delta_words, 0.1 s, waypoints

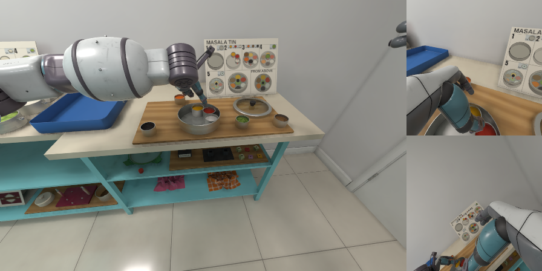R 330 32 257, -79 32 52, 54 -5 84, 119, tips 21 -14 152, 30 130 154, 6 130 155. L -27 287 586, 42 83 36, 66 0 -75, 42, tips 22 -15 153, 21 -101 155, 9 -54 92. Camera 1245, 0 65 76, 100 0 0

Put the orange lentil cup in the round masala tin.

R right 0 tipaway 0 L left 44 away 31 tipnear 1 cw 3 tipleft 1 open 3t500503500i500498500m500500501
